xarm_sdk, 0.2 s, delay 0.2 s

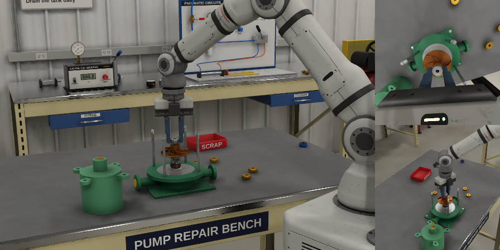R 627 123 148, 0 0 -100, -59 -81 1, 26. Camera -557 1069 544, 74 -63 -23, -65 -76 -2
arm.set_servo_cartesian([627.5, 123.0, 148.3, 179.7, 0.1, -36.1])
arm.set_gripper_position(202)

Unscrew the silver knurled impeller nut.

arm.set_servo_cartesian([630.2, 123.9, 149.2, 180.0, 0.0, 19.0])
arm.set_gripper_position(125)
